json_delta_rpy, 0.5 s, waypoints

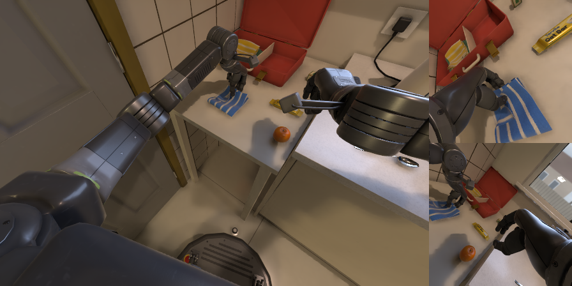R 486 -82 1022, 42 5 -91, 90 10 42, 20, tips 15 29 124, 23 64 125, 6 65 125, -10 40 66, -21 39 60. L 666 140 863, -17 6 -98, -93 33 18, 13, tips 15 -33 124, 24 -61 125, 6 -61 125, -10 -40 64, -22 -39 58. Base. Head 19 50. Camera 108 24 1321, 54 21 -82, 32 -95 -3

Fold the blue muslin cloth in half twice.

{"right": {"position": {"x": -0.1, "y": 0.2, "z": 0.0}, "thumb": {"thumb_x": 0.0, "thumb_y": 0.1, "thumb_z": -0.3}, "index": {"index_x": 0.0, "index_y": 0.0, "index_z": 0.1}, "middle": {"middle_x": 0.0, "middle_y": -0.1, "middle_z": 0.2}, "ring": {"ring_x": -0.1, "ring_y": 0.1, "ring_z": -0.1}, "little": {"little_x": 0.2, "little_y": 0.0, "little_z": 0.2}}, "left": {"position": {"x": 7.2, "y": 23.2, "z": 0.1}, "rotation": {"roll": -0.8, "pitch": -1.8, "yaw": 0.1}, "grip": 0.01, "thumb": {"thumb_x": 1.1, "thumb_y": -8.4, "thumb_z": -1.7}, "index": {"index_x": -1.0, "index_y": 4.8, "index_z": -1.5}, "middle": {"middle_x": 0.0, "middle_y": 5.2, "middle_z": -2.0}, "ring": {"ring_x": 0.0, "ring_y": 0.0, "ring_z": -2.5}, "little": {"little_x": 0.7, "little_y": 0.0, "little_z": -1.5}}, "head": {"pan": 0.0, "tilt": -0.1}}
